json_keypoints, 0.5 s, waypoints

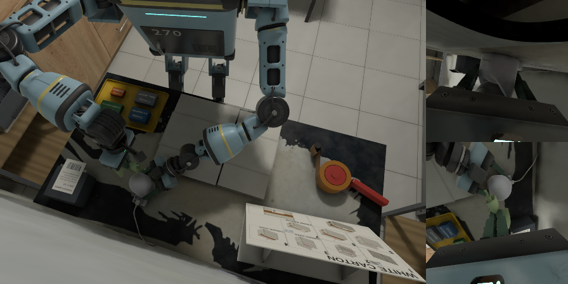R 517 -136 935, 12 -7 -99, 97 -20 13, 4. L 554 -114 787, 47 -78 -41, 86 51 1, 70. Base. Camera 760 174 1727, -39 -6 -92, -10 100 -2
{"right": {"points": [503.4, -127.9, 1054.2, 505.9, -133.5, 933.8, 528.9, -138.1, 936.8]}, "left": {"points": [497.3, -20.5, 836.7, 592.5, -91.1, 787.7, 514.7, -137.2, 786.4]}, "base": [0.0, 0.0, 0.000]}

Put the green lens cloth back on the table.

{"right": {"points": [431.4, -220.4, 1015.0, 421.0, -219.6, 895.1, 440.5, -223.6, 895.0]}, "left": {"points": [497.5, -21.0, 836.0, 588.2, -94.1, 786.7, 519.4, -134.9, 785.5]}, "base": [0.1, 0.0, 0.000]}
